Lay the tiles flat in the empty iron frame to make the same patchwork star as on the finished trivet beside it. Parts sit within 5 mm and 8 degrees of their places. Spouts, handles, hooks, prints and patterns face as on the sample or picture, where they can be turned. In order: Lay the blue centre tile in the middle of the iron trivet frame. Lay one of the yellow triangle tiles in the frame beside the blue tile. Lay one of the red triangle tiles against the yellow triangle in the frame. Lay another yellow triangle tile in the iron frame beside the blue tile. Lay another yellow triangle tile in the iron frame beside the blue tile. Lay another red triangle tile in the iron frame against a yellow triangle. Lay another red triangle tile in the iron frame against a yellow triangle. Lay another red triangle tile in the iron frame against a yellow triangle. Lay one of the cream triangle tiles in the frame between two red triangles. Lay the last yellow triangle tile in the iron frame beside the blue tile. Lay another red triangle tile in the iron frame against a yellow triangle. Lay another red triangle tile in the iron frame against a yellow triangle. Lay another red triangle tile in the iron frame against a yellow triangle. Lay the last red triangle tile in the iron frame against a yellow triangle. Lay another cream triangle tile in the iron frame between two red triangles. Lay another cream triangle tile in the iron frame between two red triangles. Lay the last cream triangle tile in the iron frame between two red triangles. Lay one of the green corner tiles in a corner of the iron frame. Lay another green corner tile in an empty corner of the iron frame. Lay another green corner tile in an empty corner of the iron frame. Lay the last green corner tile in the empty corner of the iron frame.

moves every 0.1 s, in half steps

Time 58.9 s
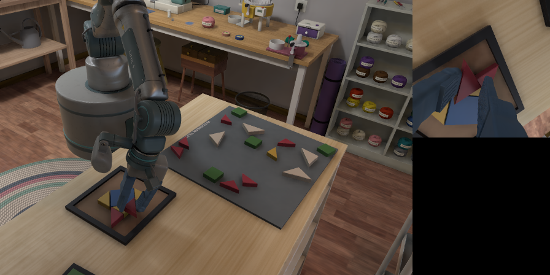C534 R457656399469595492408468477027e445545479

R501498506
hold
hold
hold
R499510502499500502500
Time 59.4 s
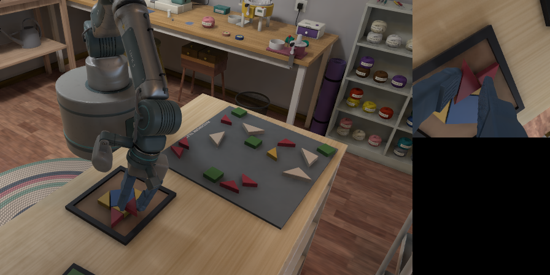C534 R457655399469595492408468477027e445544479

R499520502498500503500
R500524503
R500522503499500502500
R496514502
R495508504
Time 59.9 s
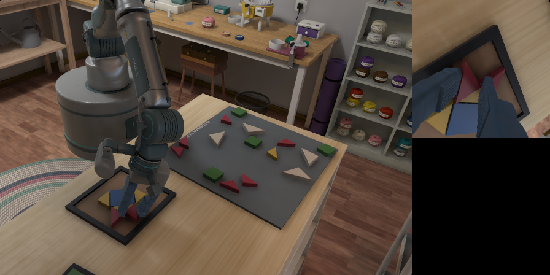C534 R457660399467594491409466478027e446547478

R495504504
R498504503
R499504502
R500504503
R500504503
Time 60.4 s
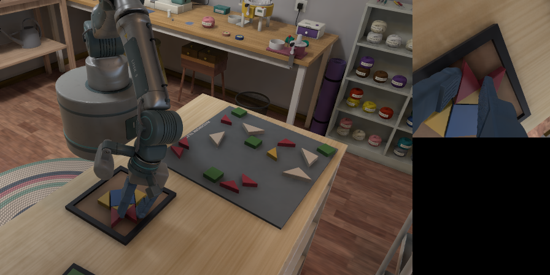C534 R457661399467594491409466478027e446547477

hold
hold
R499500502500500500510
R499500502500500500503
R499494502
R498482503
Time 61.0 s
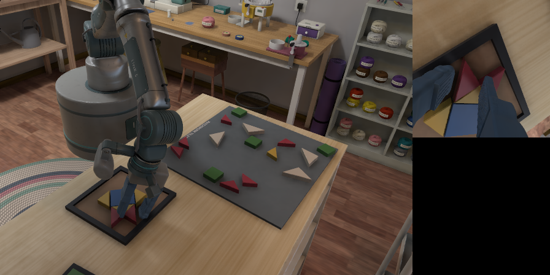C534 R457661399467594491409466478031e446547477

R504472505
R510466507
R528466515500496500504
R556470528500492500500
R590476543501486498500
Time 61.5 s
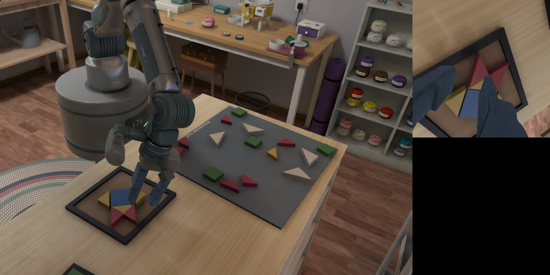C534 R465652403467594490410466474034e448543482

R615484553501480498500
R627490559500478497500
R630498562501476496500
R630502562502474497500
R630506562502474497500
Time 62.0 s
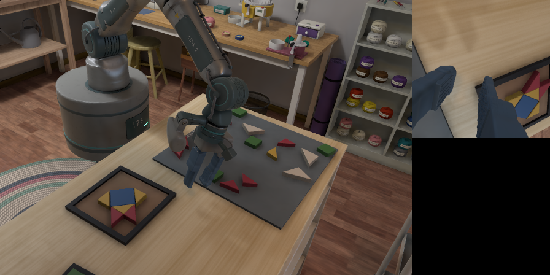C534 R499651419472595484417468454034e462542491

R633510561502476497500
R632514560504476495500
R620518556504476495500
R601516548502478497500
R573512535501482496500
